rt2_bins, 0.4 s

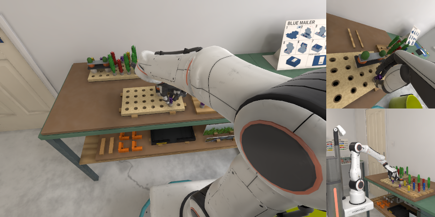R 535 60 91, -1 1 -100, 65 -76 -1, 17, tips 21 47 177, 34 84 178, 9 86 178, -15 60 80, -31 60 72. Base. Camera 18 149 629, 65 -7 -76, -10 -100 0

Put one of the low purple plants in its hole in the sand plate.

0 128 128 122 128 128 128 252 128 128 128 128 128 128 128 128 128 128 128 128 128 128 128 128 128 128
